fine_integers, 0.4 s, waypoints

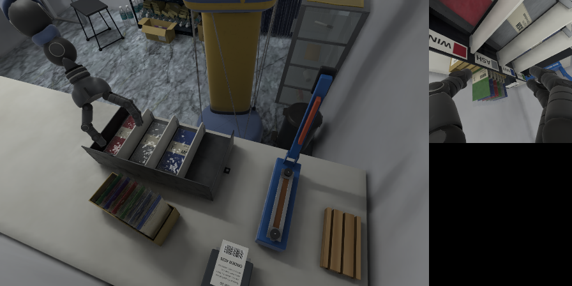R 704 -330 199, 45 47 -76, -50 84 23, 114, tips 0 -69 177, 15 68 178, -15 67 179. Base. Camera 1087 39 756, -53 -9 -84, -9 100 -5
70432,-32992,19933,-5613,24388,5097,11409,0,-6905,17661,1517,6761,17822,-1517,6746,17855,0,0,0

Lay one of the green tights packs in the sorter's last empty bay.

80553,-33550,19735,-8708,20192,6760,11426,0,-6926,17657,1517,6792,17819,-1517,6707,17850,2,7,-1
